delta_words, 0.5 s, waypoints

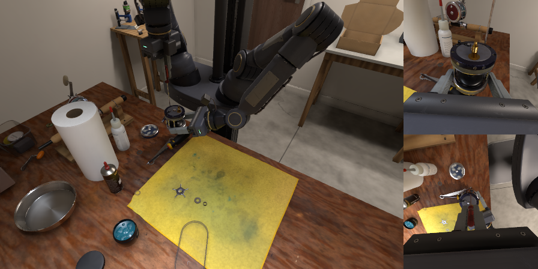R -114 345 634, 1 100 0, 62 0 79, 11. L -89 522 606, -91 34 25, 27 0 96, 69. Base. Camera 594, 0 69 73, 100 0 0

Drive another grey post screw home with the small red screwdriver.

R right 1 near 3 ccw 69 close 11 L up 1 tipaway 0 close 10 B500500500
